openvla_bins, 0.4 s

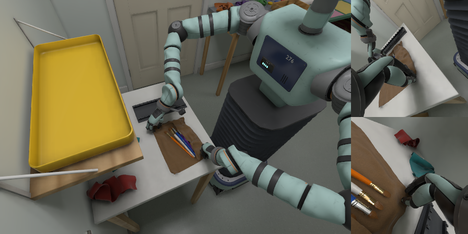R -90 53 825, -3 59 80, -82 44 -36, 14, tips 13 28 104, 18 53 105, 4 55 105. L 133 167 747, -3 59 80, 56 68 -48, 0, tips 12 -38 104, 19 -43 105, 4 -40 105. Base. Camera 709, 3 -59 -80

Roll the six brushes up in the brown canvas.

128 128 128 128 128 128 48 128 128 128 128 128 128 128 128 128 125 123 131 128 128 128 0 128 128 128 128 128 128 128 128 128 128 128 128
